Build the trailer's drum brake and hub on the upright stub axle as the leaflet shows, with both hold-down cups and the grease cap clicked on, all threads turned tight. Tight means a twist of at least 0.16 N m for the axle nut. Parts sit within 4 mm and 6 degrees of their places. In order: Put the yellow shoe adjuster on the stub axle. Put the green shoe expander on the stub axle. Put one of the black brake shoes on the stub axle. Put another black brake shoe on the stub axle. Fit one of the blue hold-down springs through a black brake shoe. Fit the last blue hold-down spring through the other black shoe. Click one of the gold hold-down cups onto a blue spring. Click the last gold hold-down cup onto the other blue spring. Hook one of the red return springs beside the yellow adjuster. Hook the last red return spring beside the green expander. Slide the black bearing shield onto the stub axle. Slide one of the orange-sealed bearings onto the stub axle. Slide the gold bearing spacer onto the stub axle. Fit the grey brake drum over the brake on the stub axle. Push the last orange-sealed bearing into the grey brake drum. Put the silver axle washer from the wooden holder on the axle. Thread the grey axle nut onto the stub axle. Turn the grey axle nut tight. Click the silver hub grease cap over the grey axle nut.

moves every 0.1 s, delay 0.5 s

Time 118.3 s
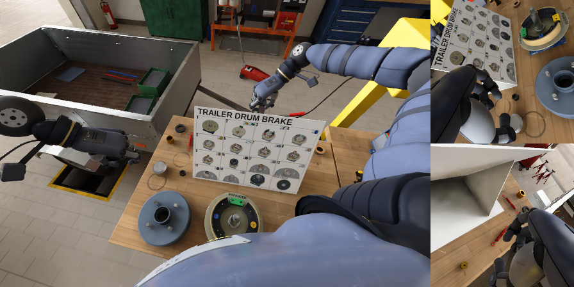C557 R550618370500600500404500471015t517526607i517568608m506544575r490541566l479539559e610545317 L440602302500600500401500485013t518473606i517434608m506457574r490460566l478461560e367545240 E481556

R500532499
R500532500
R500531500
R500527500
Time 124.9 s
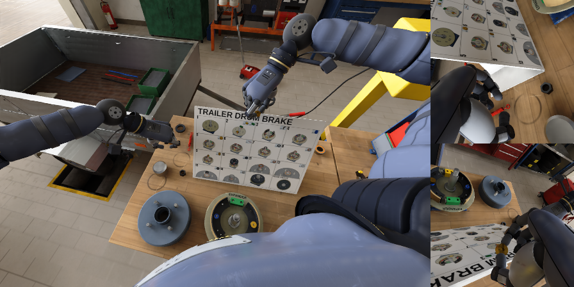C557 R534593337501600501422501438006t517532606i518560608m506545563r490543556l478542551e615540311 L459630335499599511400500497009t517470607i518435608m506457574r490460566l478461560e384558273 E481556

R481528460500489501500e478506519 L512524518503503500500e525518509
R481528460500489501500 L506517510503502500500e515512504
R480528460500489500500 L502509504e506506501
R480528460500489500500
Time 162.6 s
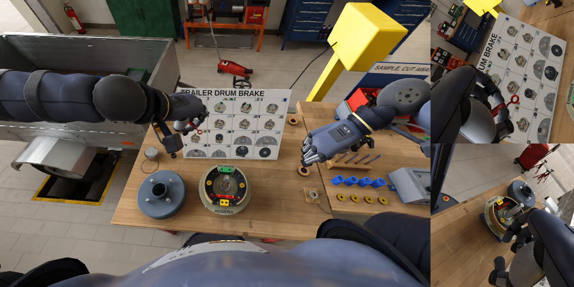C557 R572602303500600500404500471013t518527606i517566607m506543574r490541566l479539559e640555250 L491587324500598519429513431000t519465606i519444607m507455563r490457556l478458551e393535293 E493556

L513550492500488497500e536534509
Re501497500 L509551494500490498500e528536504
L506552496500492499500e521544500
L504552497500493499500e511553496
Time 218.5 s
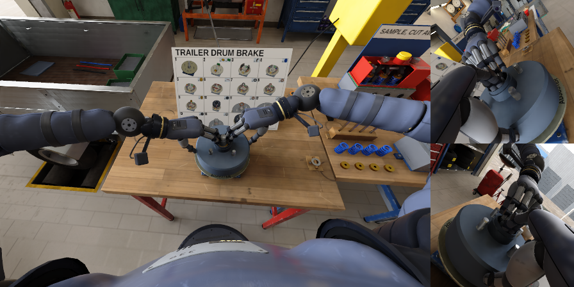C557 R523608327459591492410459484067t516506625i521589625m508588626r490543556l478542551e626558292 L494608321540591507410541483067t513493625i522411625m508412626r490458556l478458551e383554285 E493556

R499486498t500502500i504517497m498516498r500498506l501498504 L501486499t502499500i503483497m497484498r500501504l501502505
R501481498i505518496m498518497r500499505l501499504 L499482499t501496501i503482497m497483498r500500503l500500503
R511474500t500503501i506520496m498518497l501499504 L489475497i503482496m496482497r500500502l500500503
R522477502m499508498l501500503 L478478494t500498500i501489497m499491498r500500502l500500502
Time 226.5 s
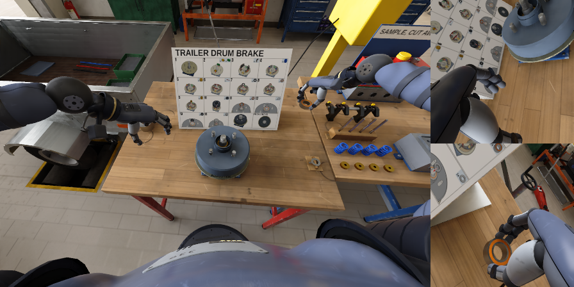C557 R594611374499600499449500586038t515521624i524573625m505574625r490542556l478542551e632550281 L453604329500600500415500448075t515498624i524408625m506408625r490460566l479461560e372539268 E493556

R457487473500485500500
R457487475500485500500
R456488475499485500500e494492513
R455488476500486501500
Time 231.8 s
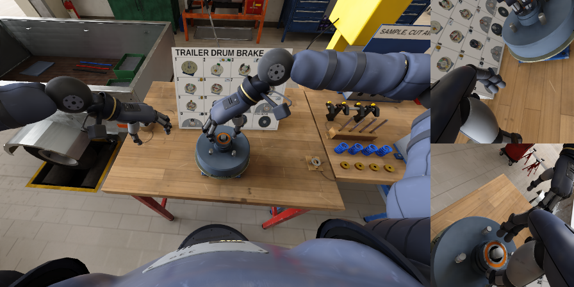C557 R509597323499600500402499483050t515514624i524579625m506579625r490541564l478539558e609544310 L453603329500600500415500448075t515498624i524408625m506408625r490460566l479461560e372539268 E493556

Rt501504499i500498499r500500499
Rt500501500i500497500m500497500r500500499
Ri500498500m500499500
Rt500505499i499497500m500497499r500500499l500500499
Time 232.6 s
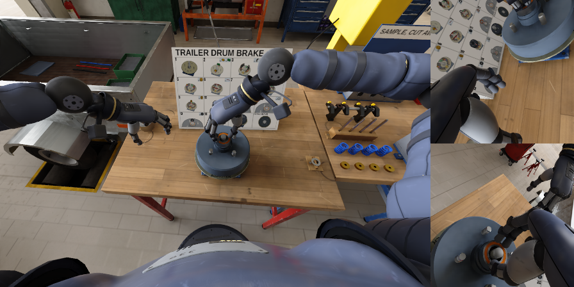C557 R509597323499600500402499483026t515526624i524567625m506567625r490540566l479539559e609544310 L453603329500600500415500448075t515498624i524408625m506408625r490460566l479461560e372539268 E493556

Rt500498501i500502501m500501501r500500501
R500505500i500501500
R500510500t500498500i500501500
R501514500
R501519501m500502501
R501524501m500503501
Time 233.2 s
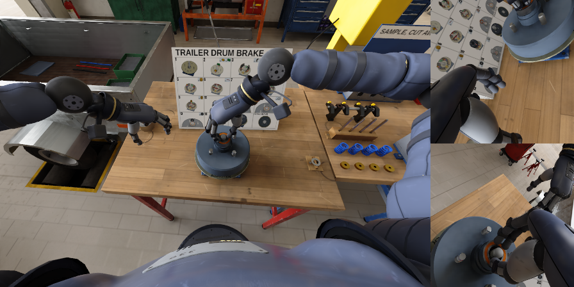C557 R509597323499600500402499483020t515529624i524565625m506565625r490540566l478539559e609544310 L453603329500600500415500448075t515498624i524408625m506408625r490460566l479461560e372539268 E493556

R502525501i500502501
R502520501t500503500i500501501m500501501r500500499
Rt500508499i500498500m500498500r500500497l501500498
R502514501t501513497i500496499m500495499
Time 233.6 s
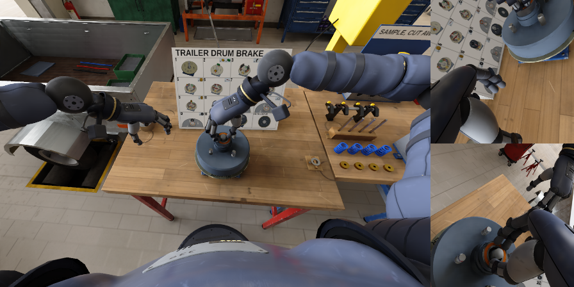C556 R509597324498600501402498483021t515528624i523564625m506563624r490540566l478539560e609545311 L453603329500600500415500448075t515498624i524408625m506408625r490460566l479461560e372539268 E493556

R502509501r500500497l501501497e500501500
R502504501r500500497l501500497e499496500
R501500500t500506499r500500497e499497500
R500498499t499502500i500500501m500501501r500500497l500500498
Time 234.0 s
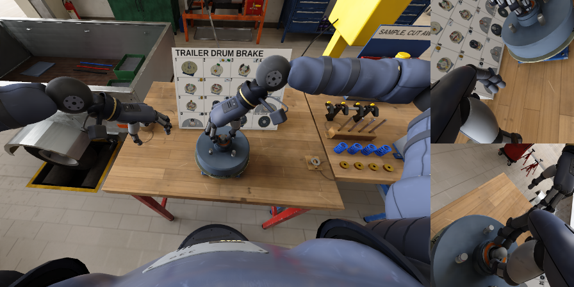C556 R508600324498600501401498483021t515528624i523564625m506564624r490540566l478539560e609546311 L453603329500600500415500448075t515498624i524408625m506408625r490460566l479461560e372540269 E493556

Rt499500501i500501501r500500497l500500498
Rt499496501i500503501m500503501r500501498l500501498
Rr500501501l500500501
Rt500495501i500504501m500505501r500500504l500499504
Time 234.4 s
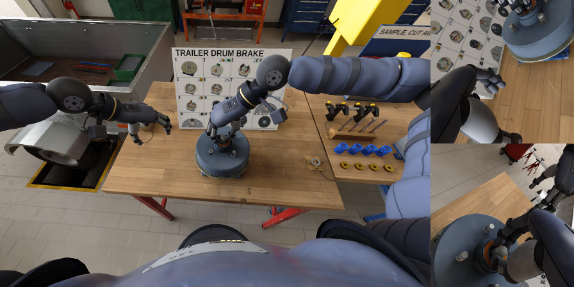C557 R509600324499600500402499483011t516534623i523561624m506559623r490540563l479540557e609545310 L453604329500600500415500448075t515498624i524408625m506408625r490460566l479461560e372539268 E493556

R500496500
R500490500l500500502
R500480500500499500500r500500502l500500502
R503473500500498500500r500500502
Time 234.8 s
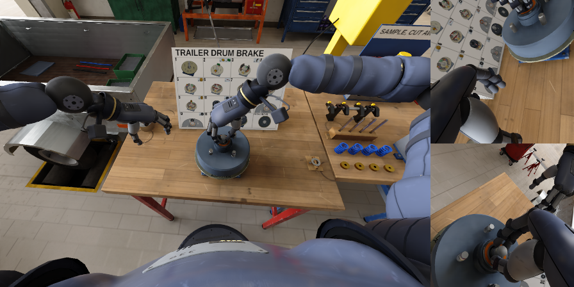C557 R509599324499600500402499483013t515533624i523562625m506561624r490540559l479540554e609545310 L453603329500600500415500448075t515498624i524408625m506408625r490460566l479461560e372539268 E493556

R517479499500493500500r500500502
R531488499500487500500r500500502l501500501
R531495499499487500500
R522499499499490500500e510501491
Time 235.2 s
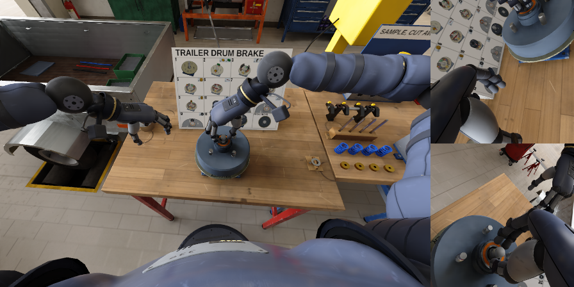C557 R509597323499600500402499483022t515528625i523565626m506565625r490540563l478539558e609544310 L453603329500600500415500448075t515498624i524408625m506408625r490460566l479461560e372539267 E493556

R511501499
hold
hold
hold
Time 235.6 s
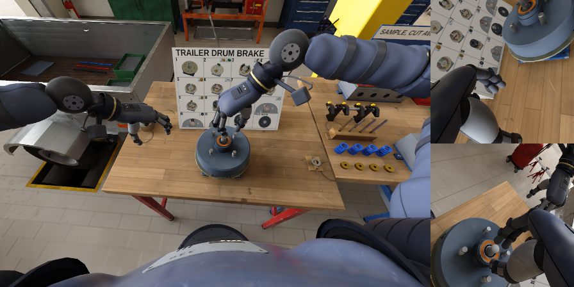C557 R516589323499600500404499472022t515528625i523565626m506566625r490540565l478539559e614543306 L453604329500600500415500448075t515498624i524408625m506408625r490460566l479461560e372539268 E493556

hold
hold
Rt500499500i500502500m500499500
Rt499491501i499512502m499492494
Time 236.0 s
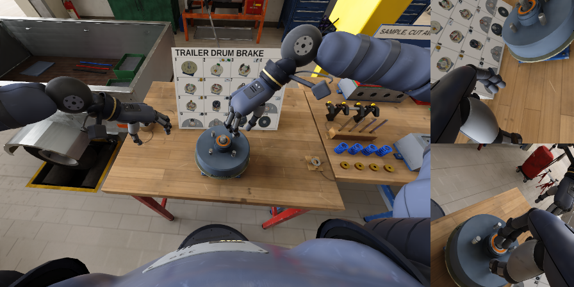C557 R522588323499600499407499464022t515528625i523565626m506566625r490540566l479539560e616544304 L453603329500600500415500448075t515498624i524408625m506408625r490460566l479461560e372539268 E493556

Rt500480502i498526502m499479476
Rt500468500i496533500m500478459
Rt501468497i494525497m501487461
Ri494515496m501499474
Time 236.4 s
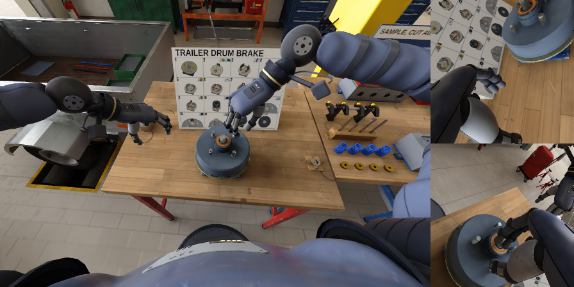C557 R522588323499600499407499464022t515528625i523565626m506566625r490540566l479539560e616543304 L453603329500600500415500448075t515498624i524408625m506408625r490460566l479461560e372539268 E493556

Ri495508497m501501488
Rt500496499i498504499m500501494
hold
Rm500500499
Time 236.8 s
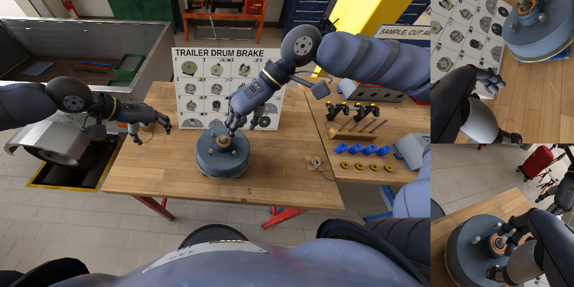C557 R522588323499600499407499464042t515510627i522589628m505546602r490540566l479539560e616543304 L453603329500600500415500448075t515498624i524408625m506408625r490460566l479461560e372539268 E493556

hold
R503499500500497500500t500513502i500492502
R508498500500492500500t500516500i500489501
R518503500500488500500t500515499i500488501
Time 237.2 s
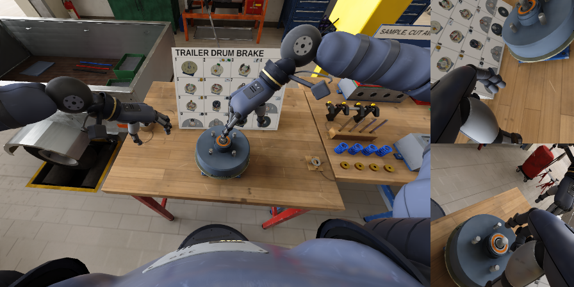C557 R522588323499600499407499464071t515488623i515605624m506544575r490540566l479539560e616543304 L453603329500600500415500448075t515498624i524408625m506408625r490460566l479461560e372539268 E493556

R531511499500485500500t500510494i500488494
R541518498500483499500t500510488i499487488
R545522498500483499500t501511485i501487483
R545523498500483500500t501510487i501490487e514506482
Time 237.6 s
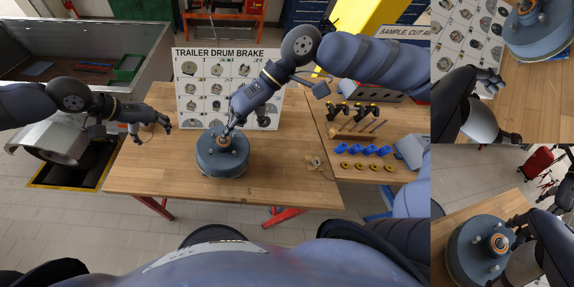C557 R522588323499600499407499462069t515490624i515604624m506544574r490540566l479539560e616544304 L453603329500600500415500448075t515498624i524408625m506408625r490460566l479461560e372539268 E493556

R545523498500482500500t499503497i500499499m500500499r500500499
R545523499500482499500t500503497i500499498m500499500r500501500
R545524498500482499500i500499499m500499500
R546523498500481499500m500500501
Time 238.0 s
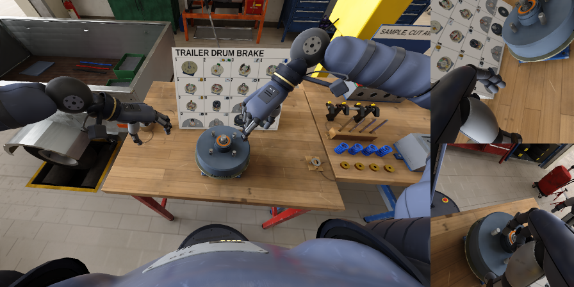C557 R535592322499600499418499443041t515509619i515585620m506544574r490540566l479539560e620547299 L453603329500600500415500448075t515498624i524408625m506408625r490460566l479461560e372539267 E493556

R546523498500481500500t500500499
R545523498500482500500m500501500
R545523497501483499500e507502487
R544523497501483499500e506499489
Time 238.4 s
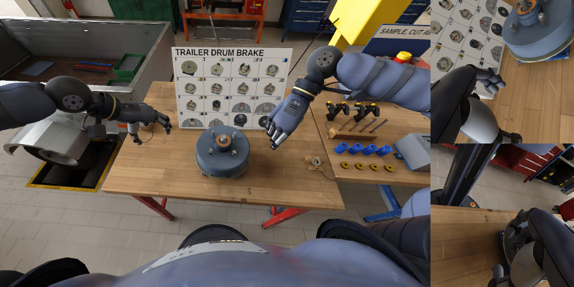C557 R555602321499600499436499423029t516517609i516578611m506544574r490540566l479539559e626550292 L453603329500600500415500448075t515498624i524408625m506408625r490460566l479461560e372539268 E493556

R541524497500482499500
R532522498500484499500
R520518499500487500500
R510512500500491500500
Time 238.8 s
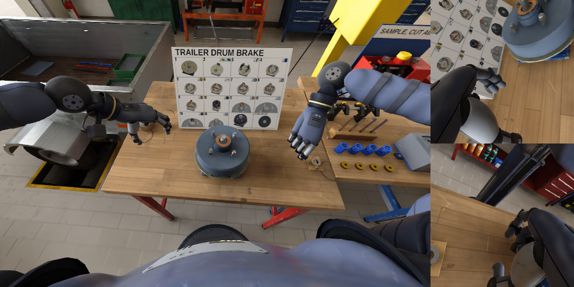C557 R575613320499600499459499409026t516518606i516576608m506544575r490541566l479539560e630553285 L453603329500600500415500448075t515498624i524408625m506408625r490460566l479461560e372539267 E493556

hold
hold
hold
hold
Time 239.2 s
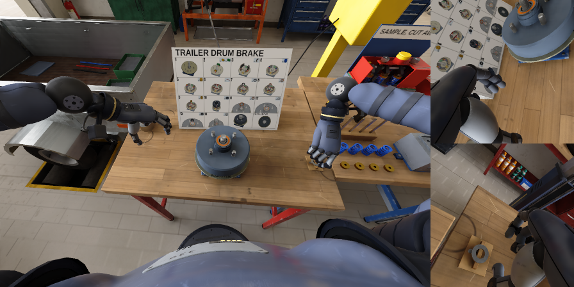C557 R592623319500600500484500401027t516518606i516576608m506544574r490541566l479539560e632554281 L453603329500600500415500448075t515498624i524408625m506408625r490460566l479461560e372539268 E493556

R499505500
R499511500
R500514500
R500513500t501503500i501496500
